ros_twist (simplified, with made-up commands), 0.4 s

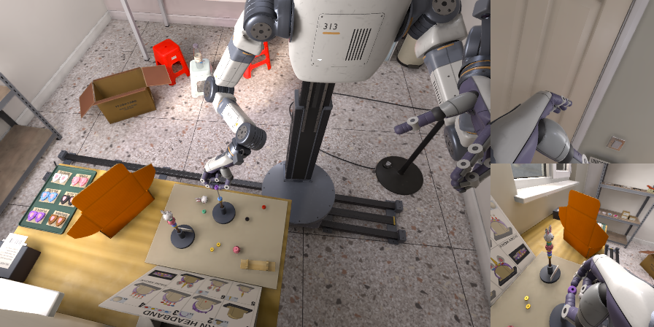R 409 -363 213, 47 -5 -88, -10 -99 0, 4, tips 18 33 107, 18 59 109, 6 44 67, -10 41 60, -22 40 55. L 571 42 678, 42 -78 -46, -91 -34 -25, 96, tips 15 12 123, 21 -106 124, 4 -106 125, -13 -107 122, -28 -104 102. Base. Camera 833 -199 1032, -54 -8 -84, -7 100 -5

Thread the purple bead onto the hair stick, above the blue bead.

right_twist: {linear: {x: 0.000, y: 0.002, z: -0.010}, angular: {x: 0.00, y: 0.00, z: 0.00}}
right_gripper: {position: 0.000}
right_thumb: {thumb_x: 0.000, thumb_y: 0.000, thumb_z: 0.000}
right_index: {index_x: 0.000, index_y: 0.000, index_z: 0.000}
right_middle: {middle_x: 0.000, middle_y: 0.000, middle_z: 0.000}
right_ring: {ring_x: 0.000, ring_y: 0.000, ring_z: 0.000}
right_little: {little_x: 0.000, little_y: 0.000, little_z: 0.000}
left_twist: {linear: {x: 0.000, y: 0.000, z: 0.000}, angular: {x: 0.00, y: 0.00, z: 0.00}}
left_gripper: {position: 0.096}
left_thumb: {thumb_x: 0.000, thumb_y: 0.000, thumb_z: 0.000}
left_index: {index_x: 0.000, index_y: 0.000, index_z: 0.000}
left_middle: {middle_x: 0.000, middle_y: 0.000, middle_z: 0.000}
left_ring: {ring_x: 0.000, ring_y: 0.000, ring_z: 0.000}
left_little: {little_x: 0.000, little_y: 0.000, little_z: 0.000}
cmd_vel: {linear: {x: 0.000, y: 0.000}, angular: {z: 0.000}}
